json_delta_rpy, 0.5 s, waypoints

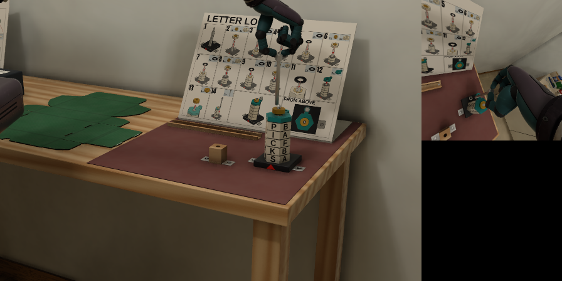R 224 -623 223, 0 0 -100, 31 -95 0, 4, tips 17 33 107, 18 58 109, 7 45 63, -10 43 56, -22 42 51. Base. Camera -1031 -537 465, 95 4 -32, 5 -100 1

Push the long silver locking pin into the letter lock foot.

{"arm": {"position": {"x": -3.5, "y": -6.6, "z": -1.9}, "rotation": {"roll": -0.1, "pitch": 0.0, "yaw": 0.0}, "grip": 0.00, "thumb": {"thumb_x": 1.0, "thumb_y": 6.1, "thumb_z": -3.2}, "index": {"index_x": 2.0, "index_y": -6.8, "index_z": -4.3}, "middle": {"middle_x": 0.0, "middle_y": 0.1, "middle_z": 0.0}, "ring": {"ring_x": -0.2, "ring_y": 0.2, "ring_z": -0.3}, "little": {"little_x": 0.4, "little_y": 0.0, "little_z": 0.0}}}
